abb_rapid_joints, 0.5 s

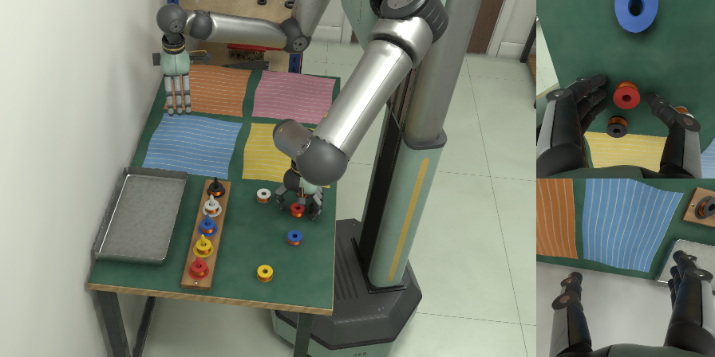R joints 18 -5 -10 95 -4 -114 -76, 543 -134 197, 0 0 -100, 0 100 0, 126, tips 0 -75 145, 23 74 147, 0 74 147, -23 74 147. L joints 53 41 -115 114 -52 -44 -41, 251 176 21, 0 0 -100, 96 -27 0, 59, tips 0 39 145, 23 -37 147, 0 -37 147, -23 -37 147. Torso joints 901. Base. Camera 574 1286 1294, -15 -69 -71, -99 17 4
T_ROB_R: MoveAbsJ [17.9,-4.8,-9.9,95.2,-3.8,-113.7,-75.6], vmax, fine, tool0;
T_ROB_R: g_MoveTo 126.1;
T_ROB_R: Set_thumb [0.0,-75.3,145.1];
T_ROB_R: Set_index [23.0,73.6,146.7];
T_ROB_R: Set_middle [0.0,73.6,146.7];
T_ROB_R: Set_ring [-23.0,73.6,146.7];
T_ROB_L: MoveAbsJ [53.3,40.7,-114.5,114.0,-52.0,-43.8,-41.4], vmax, fine, tool0;
T_ROB_L: g_MoveTo 58.8;
T_ROB_L: Set_thumb [0.0,39.1,144.7];
T_ROB_L: Set_index [23.0,-36.9,146.7];
T_ROB_L: Set_middle [0.0,-37.4,146.6];
T_ROB_L: Set_ring [-23.0,-37.1,146.7];
Set_torso [900.8];
Set_base [0.0,0.0,0.0];

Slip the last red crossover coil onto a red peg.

T_ROB_L: MoveAbsJ [53.3,40.4,-114.4,113.9,-52.3,-43.8,-41.1], vmax, fine, tool0;
T_ROB_L: g_MoveTo 48.9;
T_ROB_L: Set_thumb [0.0,34.1,144.7];
T_ROB_L: Set_index [23.0,-32.4,146.7];
T_ROB_L: Set_middle [0.0,-32.9,146.6];
T_ROB_L: Set_ring [-23.0,-32.6,146.7];
Set_base [-0.2,0.0,0.0];
